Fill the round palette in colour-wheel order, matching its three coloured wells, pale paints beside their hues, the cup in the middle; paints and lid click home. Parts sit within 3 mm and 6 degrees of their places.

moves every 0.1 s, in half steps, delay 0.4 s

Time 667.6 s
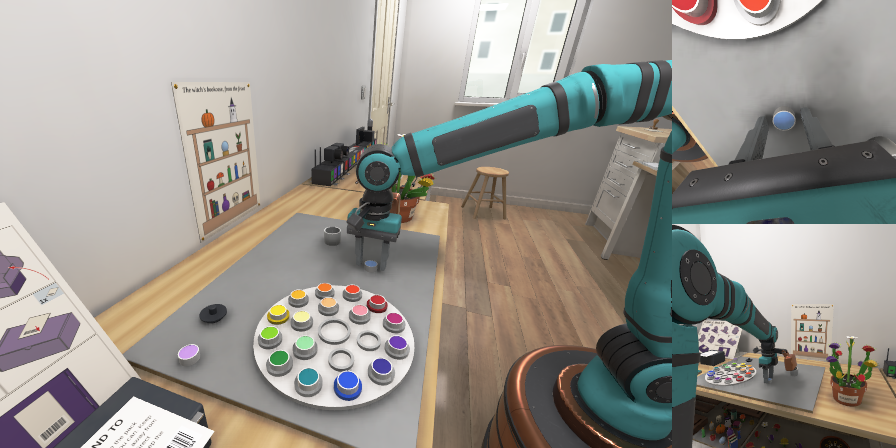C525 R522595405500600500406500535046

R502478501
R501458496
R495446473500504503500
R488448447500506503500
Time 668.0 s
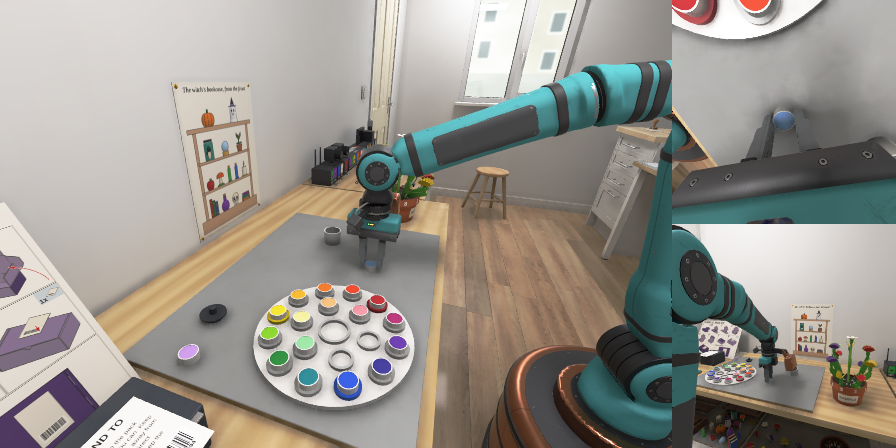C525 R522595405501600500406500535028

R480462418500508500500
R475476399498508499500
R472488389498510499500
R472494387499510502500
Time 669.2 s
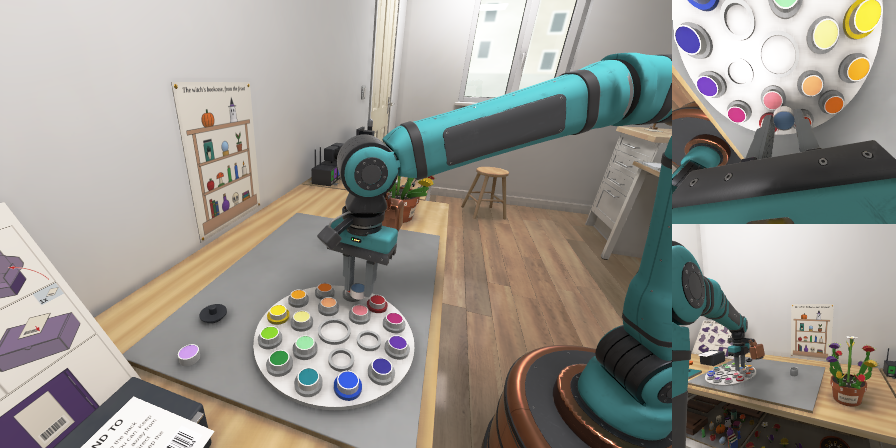C525 R511584364500600501412500547028

R483510431497510500500
R490510454499508502500
R496508476500506500500
hold
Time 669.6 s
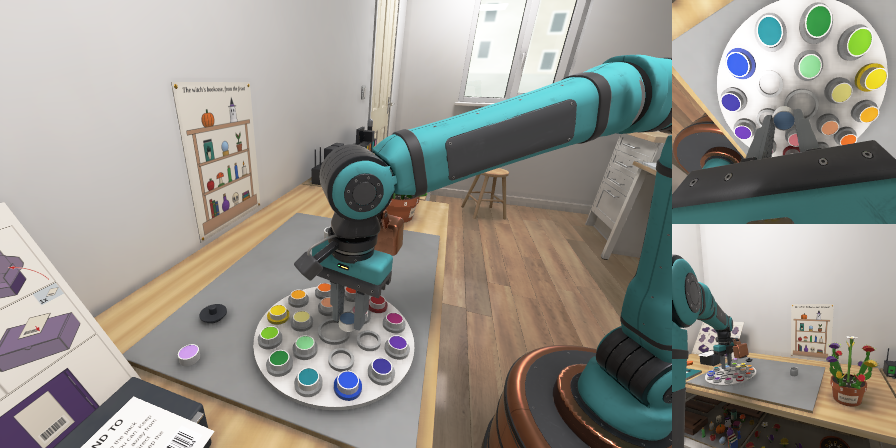C525 R506585345500600501414500551028

hold
hold
R503508500
R504520498
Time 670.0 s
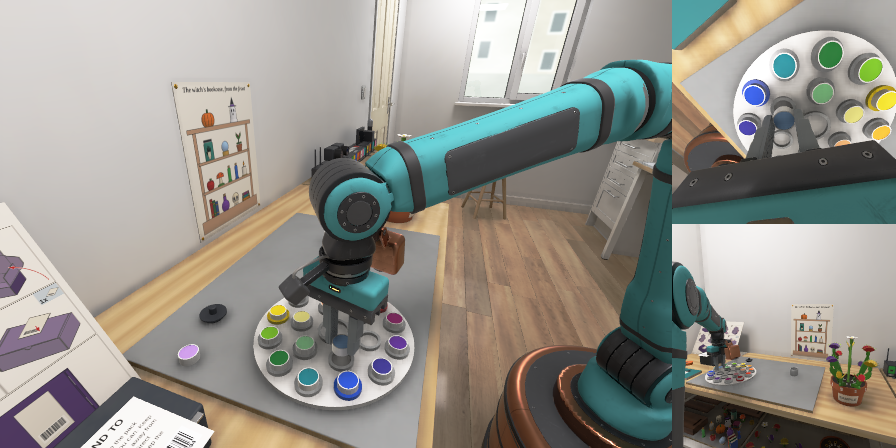C525 R504587337500600500417500556028

R504528498
R503528500
R502532501
R502534501
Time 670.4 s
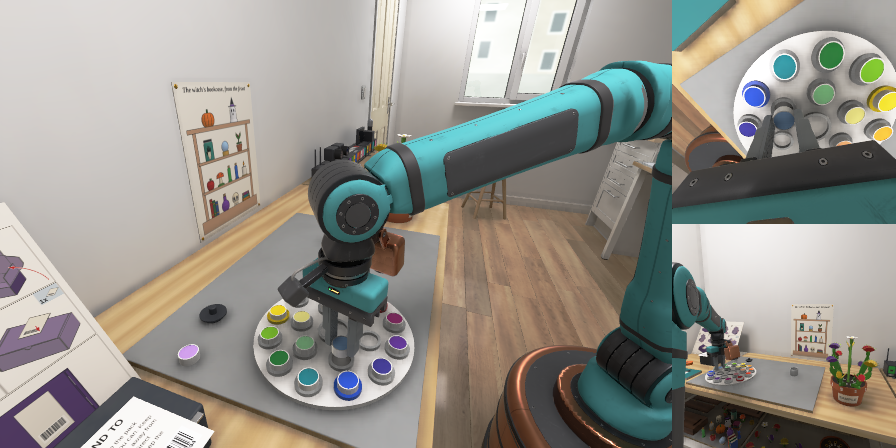C525 R504588336500600500417500556028

R503532500
R503530500
R503514500
R503500500
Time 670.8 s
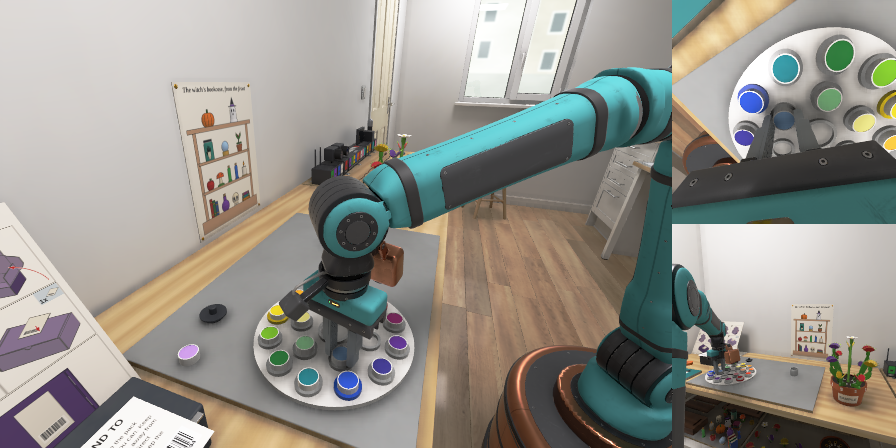C525 R504592336500600500417500556028

R503498500
hold
R503496500
hold
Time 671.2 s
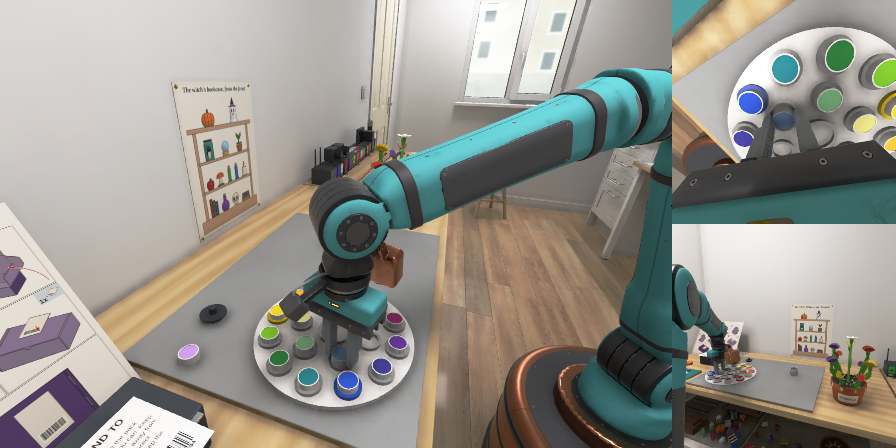C525 R504593336500600500417500556028

hold
R503496500499500502518
R503494500
hold
R503490500
R502478501
R496462502
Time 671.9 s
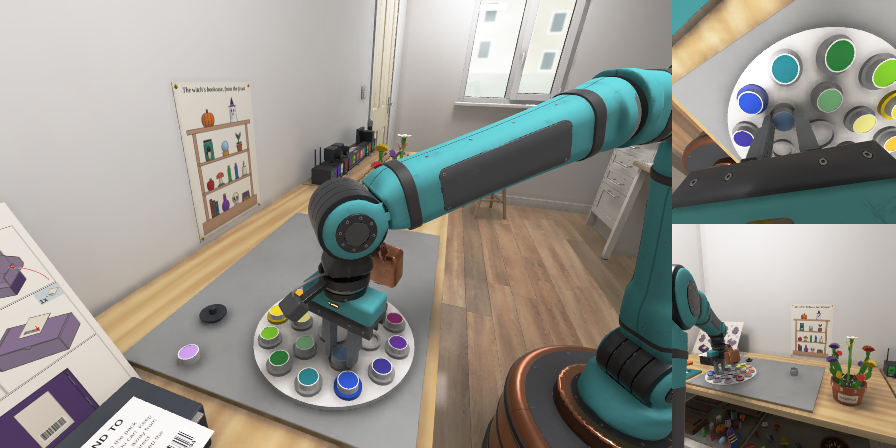C525 R504593336500600500417500556029

R465458503500508500500
R428466504500516500500
R392480504500522500500
R374490505500524500500
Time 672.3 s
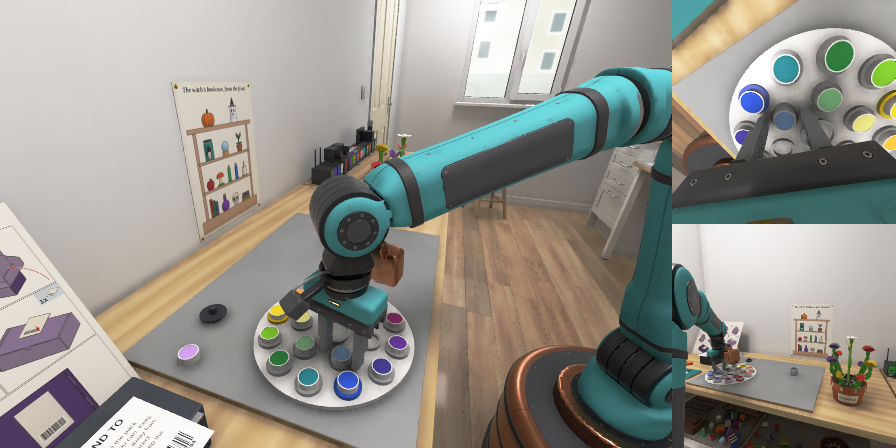C525 R504591336500600500417500556046

R368494506500524500500
R365498506500524500500
R367498505500524500500
R368498506499524502500
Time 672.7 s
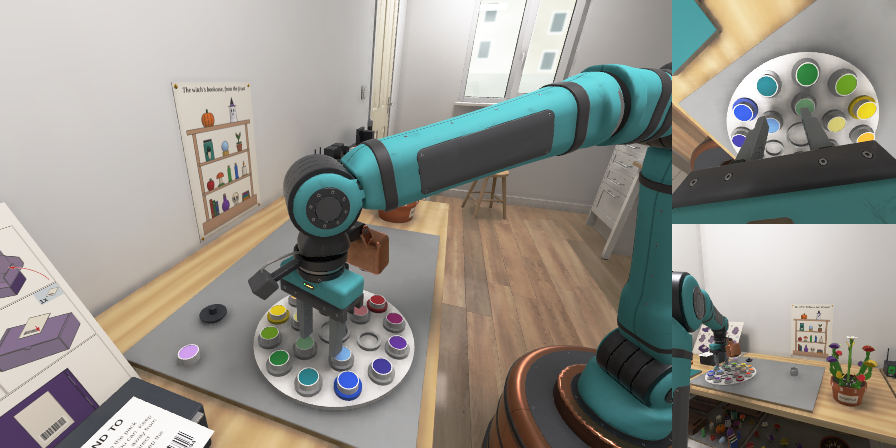C525 R493585337500600500421500562046

R378500506499524502500
R391502506500524503500
R416508503502524501500
R443510501502522501500
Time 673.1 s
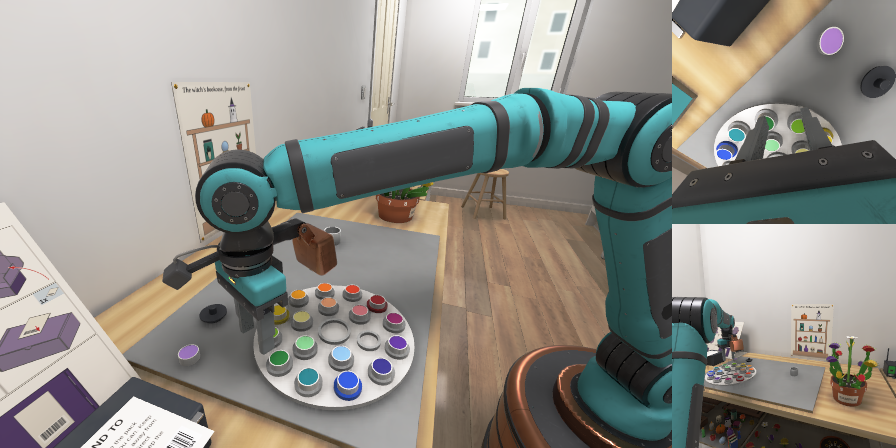C525 R469585337501600500432500573046

R472506501499516502500
hold
hold
R502498501
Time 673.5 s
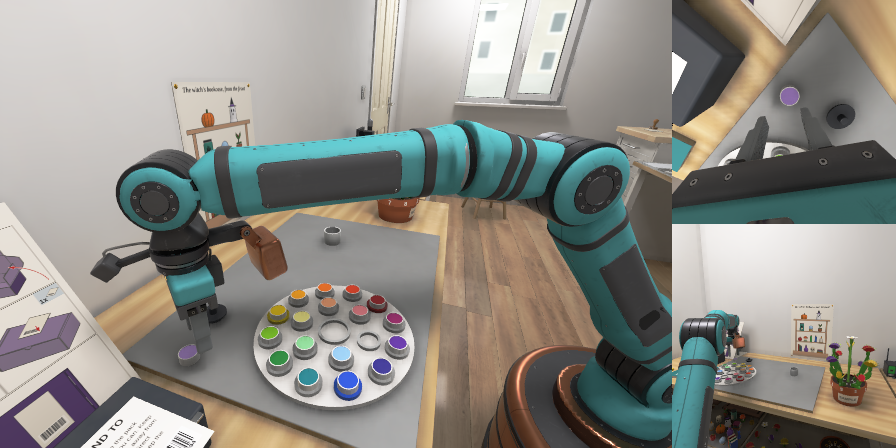C525 R448586338500600500443500582046

hold
hold
hold
R503518500
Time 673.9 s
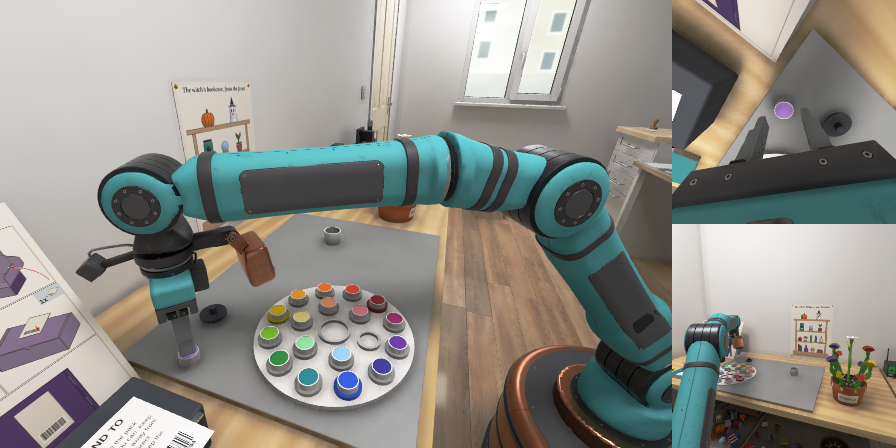C525 R444587338500600500449500586046

R503536500
R503542500
R503530500
hold
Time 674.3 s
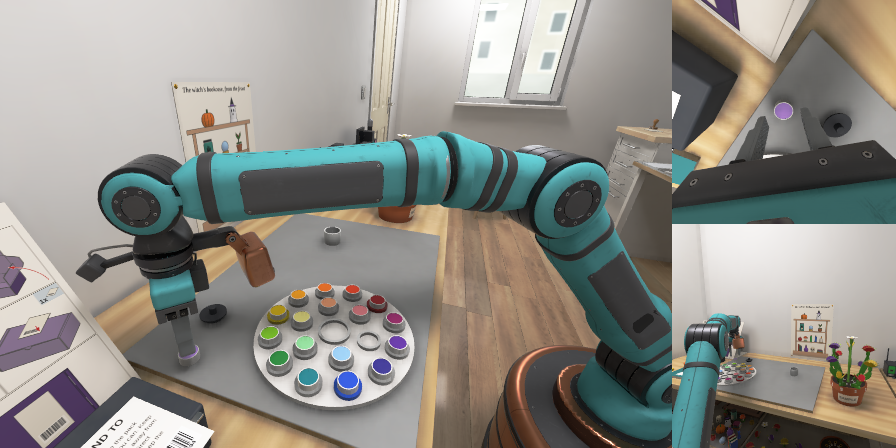C525 R444587338500600500449500586046

hold
hold
R502496501500500500460
R502498501500500500460
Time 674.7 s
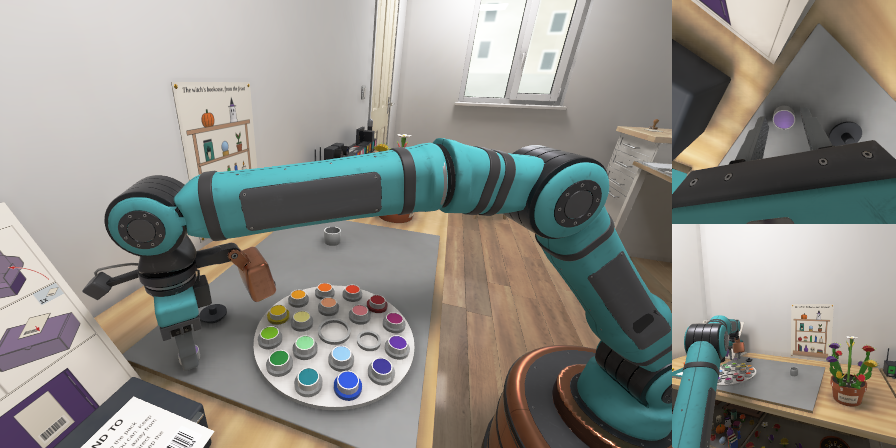C525 R444594338500600500449500586046

R502498501500500500469
hold
R502494501
R502478501
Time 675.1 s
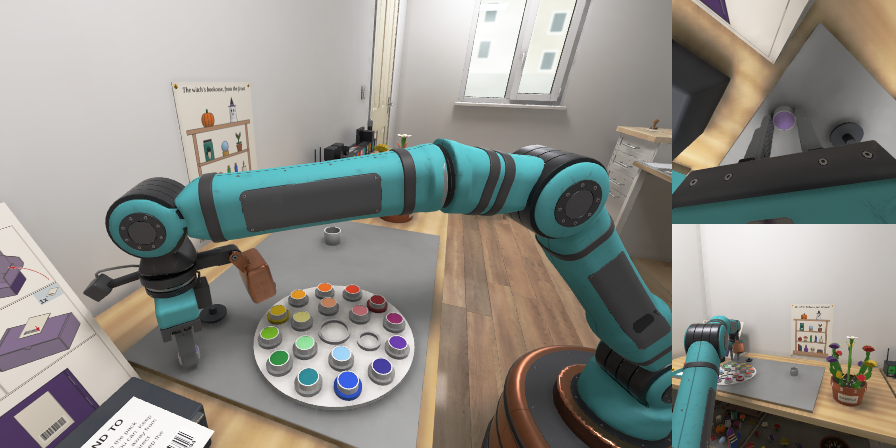C525 R444595338500600500449500586029

R507458501
R530444503
R561446507
R591458510
R608472511
R617486513
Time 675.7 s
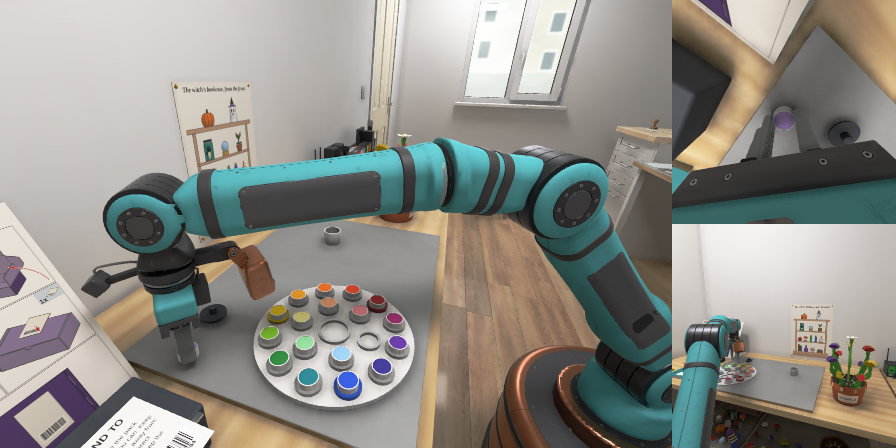C525 R444592338500600500449500586028

R619494514
R619496514
R620496513
R620496513
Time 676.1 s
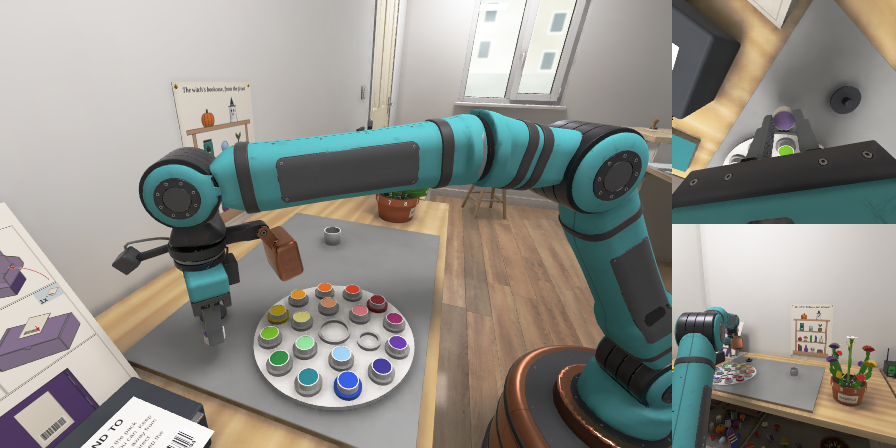C525 R458585340499600500449500586028

R620496513
R620496515
R619498514
R610500512
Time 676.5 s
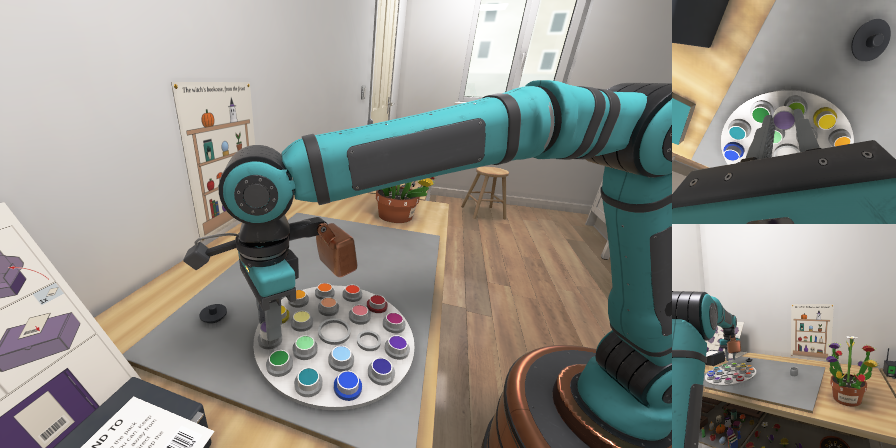C525 R478584342499600500449500586028

R598504511
R574508510
R551512507
R528508504
